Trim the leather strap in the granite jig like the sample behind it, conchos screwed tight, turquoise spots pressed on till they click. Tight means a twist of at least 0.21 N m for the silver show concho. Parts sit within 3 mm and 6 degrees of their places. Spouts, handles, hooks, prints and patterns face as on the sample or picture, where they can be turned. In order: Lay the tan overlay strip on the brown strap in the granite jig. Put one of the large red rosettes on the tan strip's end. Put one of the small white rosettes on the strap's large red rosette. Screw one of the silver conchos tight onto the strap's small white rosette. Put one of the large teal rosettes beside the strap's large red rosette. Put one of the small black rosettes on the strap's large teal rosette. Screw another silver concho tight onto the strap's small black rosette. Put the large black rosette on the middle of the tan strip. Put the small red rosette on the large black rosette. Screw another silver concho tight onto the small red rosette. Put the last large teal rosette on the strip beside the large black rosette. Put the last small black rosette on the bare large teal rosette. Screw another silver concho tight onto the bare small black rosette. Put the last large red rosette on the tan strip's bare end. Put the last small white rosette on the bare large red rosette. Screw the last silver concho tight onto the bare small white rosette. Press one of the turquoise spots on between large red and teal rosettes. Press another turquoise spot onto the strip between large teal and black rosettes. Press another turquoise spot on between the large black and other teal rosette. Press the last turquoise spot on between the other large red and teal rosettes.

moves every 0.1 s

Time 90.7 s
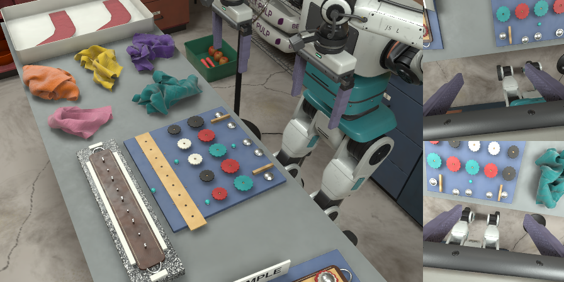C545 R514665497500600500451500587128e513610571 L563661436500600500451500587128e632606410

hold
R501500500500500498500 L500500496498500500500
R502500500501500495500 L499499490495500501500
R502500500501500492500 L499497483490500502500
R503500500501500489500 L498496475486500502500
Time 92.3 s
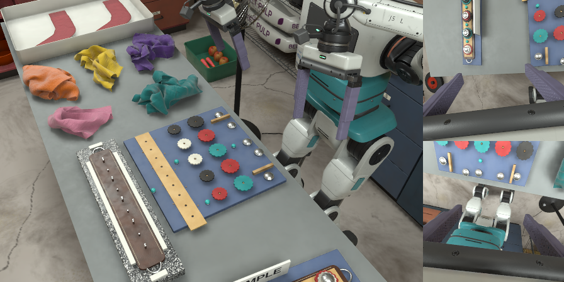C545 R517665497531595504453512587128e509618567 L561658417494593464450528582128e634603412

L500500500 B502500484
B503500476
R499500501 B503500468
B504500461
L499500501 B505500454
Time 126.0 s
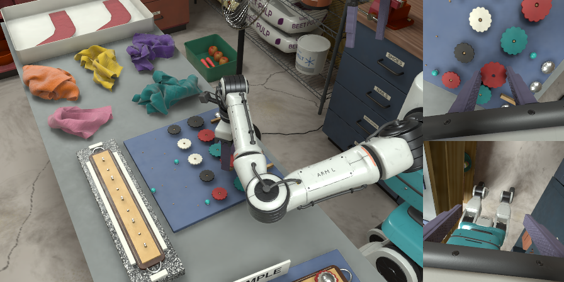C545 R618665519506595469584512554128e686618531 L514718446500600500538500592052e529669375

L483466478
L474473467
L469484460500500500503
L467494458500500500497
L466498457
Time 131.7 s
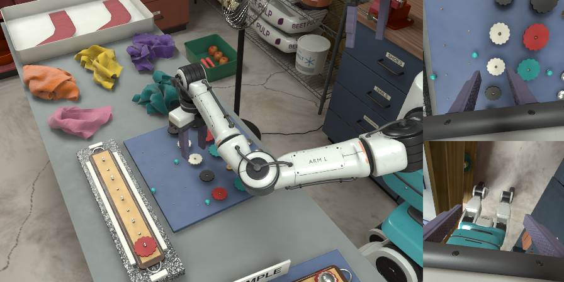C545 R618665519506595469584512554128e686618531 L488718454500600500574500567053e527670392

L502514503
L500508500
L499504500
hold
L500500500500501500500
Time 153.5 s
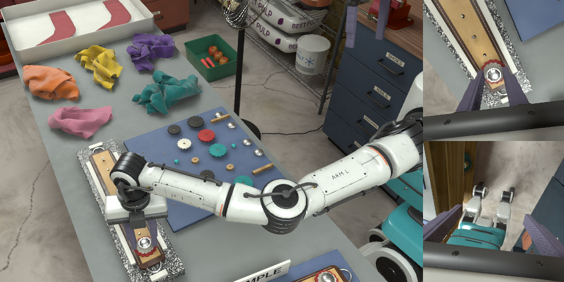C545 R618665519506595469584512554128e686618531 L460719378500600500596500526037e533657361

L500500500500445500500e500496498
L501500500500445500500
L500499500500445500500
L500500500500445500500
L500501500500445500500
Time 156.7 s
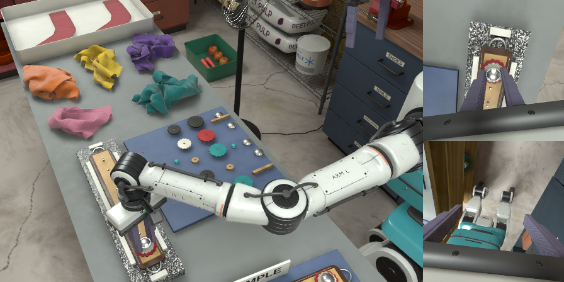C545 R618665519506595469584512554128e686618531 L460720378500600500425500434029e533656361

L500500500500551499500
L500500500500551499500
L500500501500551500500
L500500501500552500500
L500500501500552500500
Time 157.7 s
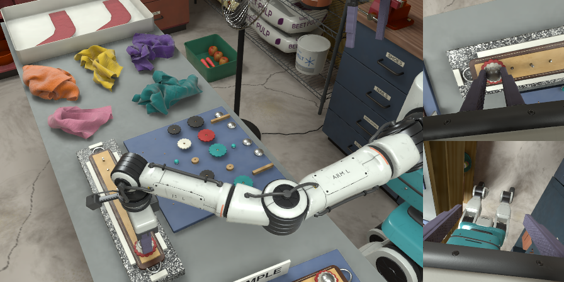C545 R618665518506595469584512554128e686618531 L460720378499600500466500594029e533656360

L500500501500551499500
L500500501500551500500
L500500501500551500500
L500500501500552500500e500498499
L500500501500552500500
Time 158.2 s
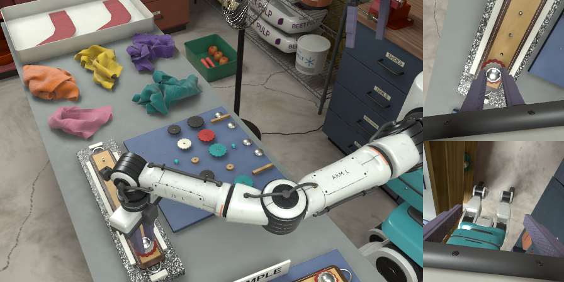C545 R618665519506595469584512554128e686618531 L460720378500600500558500582029e533656361

L500500501500551500500
L499500500500551500500
L499500500500552500500
L500500501500552500500
L500500501500551500500
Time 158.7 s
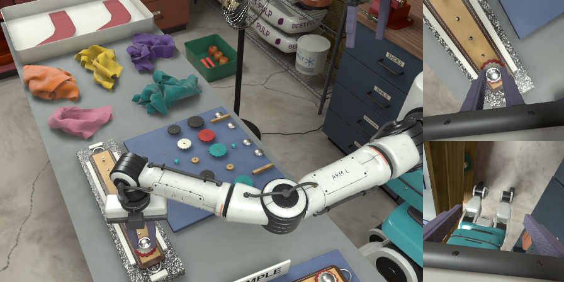C545 R618665519506595469584512554128e686618531 L460720378500600500600500498029e533656361

L500500501500551500500
L500500500500551500500
L500500500500551500500
L500500500500552500500
L499500501500552500500
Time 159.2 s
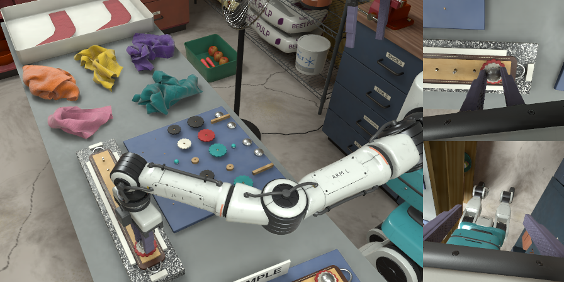C545 R618665519506595469584512554128e686618531 L460720378500600500555500417029e533656361

L500500501500551500500
L500500501500547500500
L500500500500530500500
L500500500500511500500
hold
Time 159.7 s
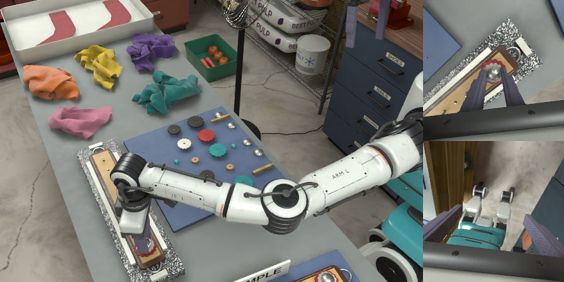C545 R618665519506595469584512554128e686618531 L460720378500600500493500400029e533656361

hold
L500500500500500500510
L500500500500500500508
hold
hold
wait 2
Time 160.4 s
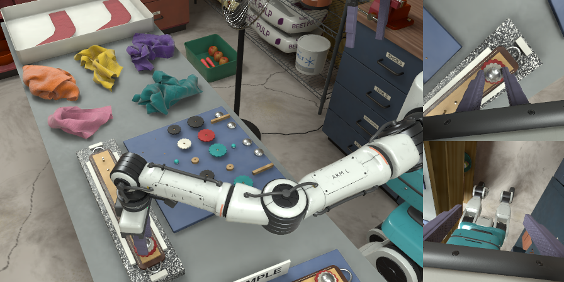C545 R618665519506595469584512554128e686618531 L460720379500600500493500400037e533656361

L500500500500487500500
L500500500500465500500
L500500500500451500500
L500500500500446500500
L500500500500445500500e499498500
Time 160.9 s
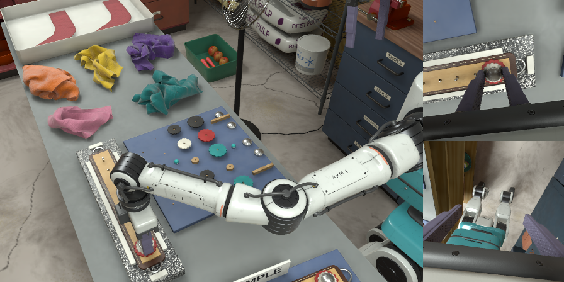C545 R618665519506595469584512554128e686618531 L460720378500600500555500416037e533656361

L500500500500445500500
L500500500500445500500
L500500500500445500500
L500500500500445500500
L500500500500445500500
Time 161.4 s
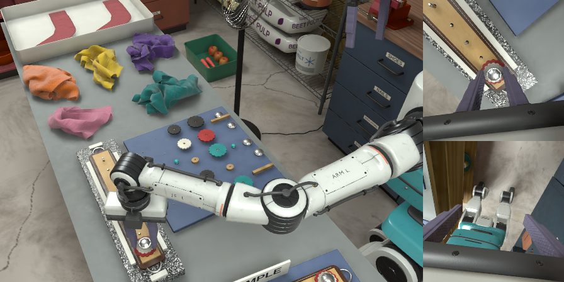C545 R618665519506595469584512554128e686618531 L460720379500600500600500505037e533656361

L500500500500445500500
L501500500500445500500
L501500500500445500500
L500500500500445500500
L500500500500445500500
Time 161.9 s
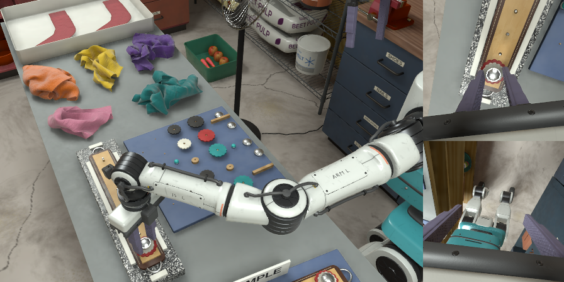C545 R618665519506595469584512554128e686618531 L460720378500600500547500588037e533656361

L500500500500445500500
L500500500500445500500
L500500500501445500500
L500500500500445500500
L500500500500445500500
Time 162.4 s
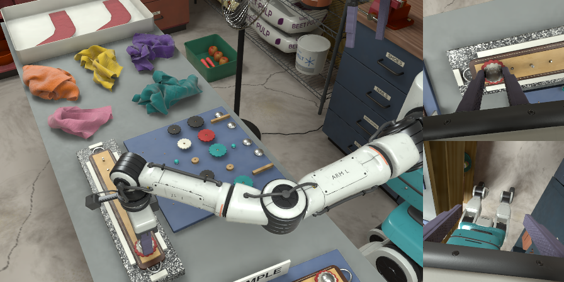C545 R618665519506595469584512554128e686618531 L460720378500600500448500585037e533657361

L500500501500445500500e500496498
L500499500500445501500
L500499500500445501500
L500500499500445500500
L500500500501445500500
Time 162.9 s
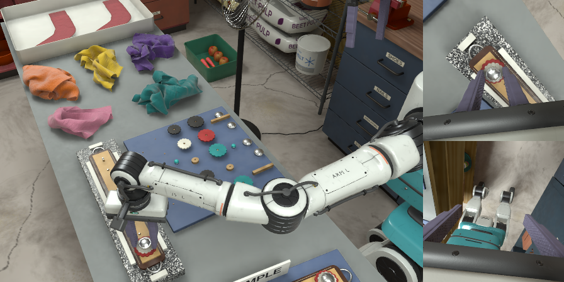C545 R618665519506595469584512553128e686618531 L460719378500600500400500498037e533656361

L500500500500445500500
L500500500500445500500
L499500501500445501500
L499500500500458501500
L500500500500480500500
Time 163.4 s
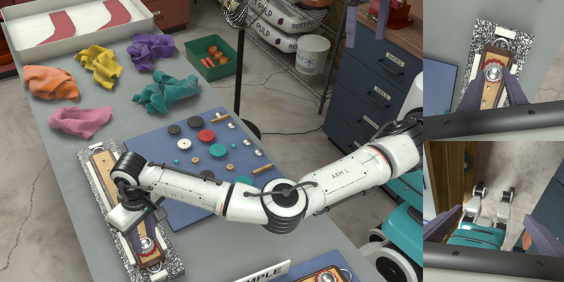C545 R618665519506595469584512554128e686618531 L460720379500600500444500417037e533656361

hold
L500500500
L500500500500500500463
hold
hold
L500500500
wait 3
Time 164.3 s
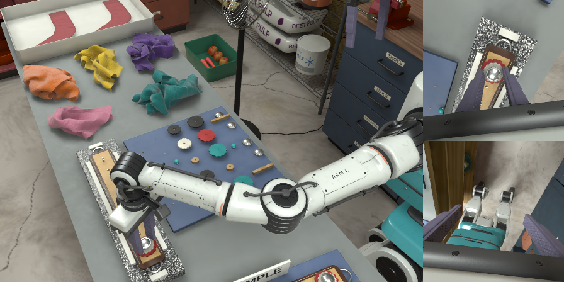C545 R618665519506595469584512554128e686618531 L460719379500600500448500414032e533656361

hold
hold
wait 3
L500500500500522500500
L500500500500545500500
L500500500500553500500
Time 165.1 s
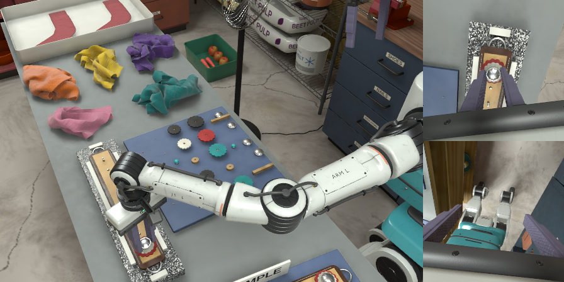C545 R618665519506595469584512554128e686618531 L460719379500600500423500436029e533656361

L500500500500553500500
L500500500500553500500
L500500500500553500500
L500500500500553500500
L500500500500553500500
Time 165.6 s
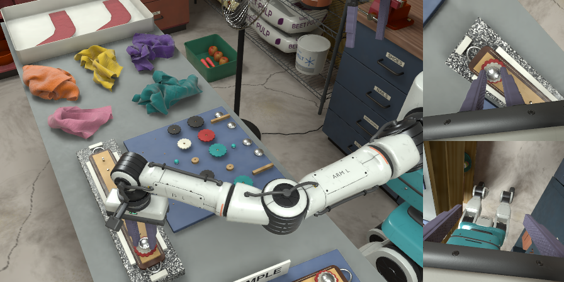C545 R618665519506595469584512554128e686618531 L460720379500600500404500530029e533656360

L500500500500554500500
L500500500499554500500
L500500500499553500500
L500500500500553499500
L500500500499553499500
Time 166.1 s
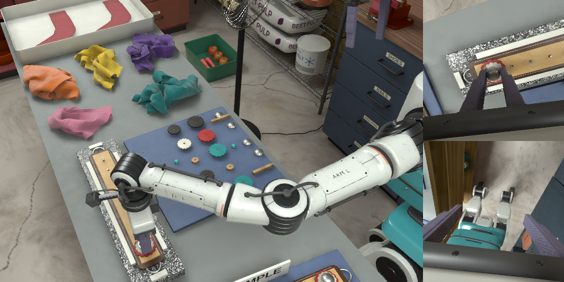C545 R618665519506595469584512554128e686618531 L460720378500600501474499597029e533656360

L500500501499553500500
L500500501500554500500
L500501501500554500500
L500501501500553500500
L500500501500553500500
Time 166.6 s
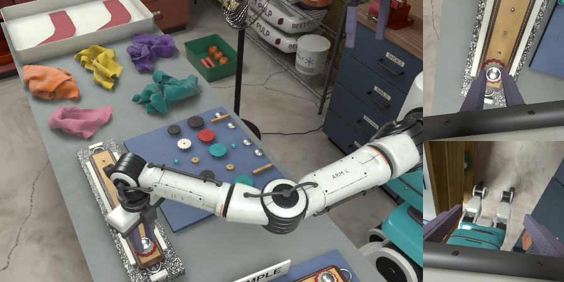C545 R618665519506595469584512554128e686618531 L460720378500600500567499574029e533656361

L500501501500554500500
L500501501500554500500
L500501501500553500500
L500501501500550500500
L500501501500531500500
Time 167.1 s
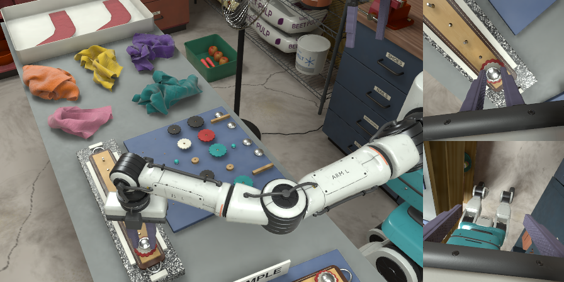C545 R618665519506595469584512554128e686618531 L460720378500600500599500484029e533656361

L500501501500511500500
hold
hold
L500501501500520500500
L500501501500541500500
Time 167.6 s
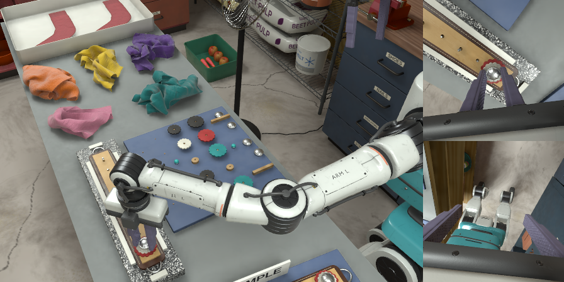C545 R618665519506595469584512554128e686618531 L460720378500600500593500464029e533657361

L500501501500548500500
L500501501500548500500
L500501501500549500500
L500501501500546500500
L500501501500529500500
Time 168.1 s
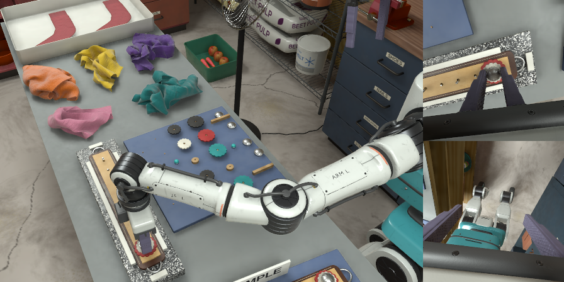C545 R618665519506595469584512554128e686618531 L460720378500600500530500405029e533656361

hold
hold
hold
L500501500500500500510
L500501500500500500508
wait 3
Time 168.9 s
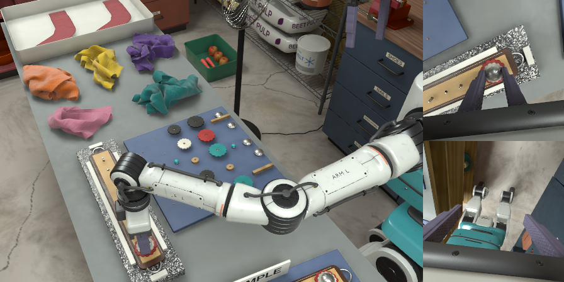C545 R618665519506595469584512554128e686618531 L460720379500600500521500402037e533656361

L500500500
L500499500500488500500
L500499499500467500500
L500500500500453500500
L500500500500449500500e500498499
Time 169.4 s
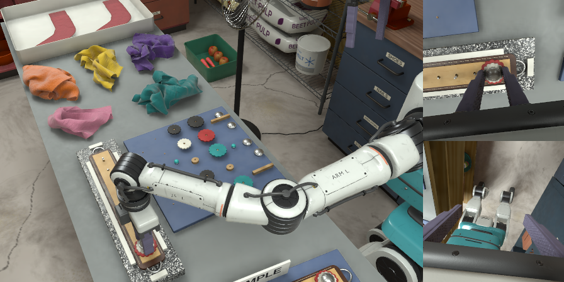C545 R618665519506595469584512554128e686618531 L460720378500600500559500419037e533657361

L500500500500448500500
L500499500500447500500
L500500500500447500500
L500500499500448500500
L500500500500448500500
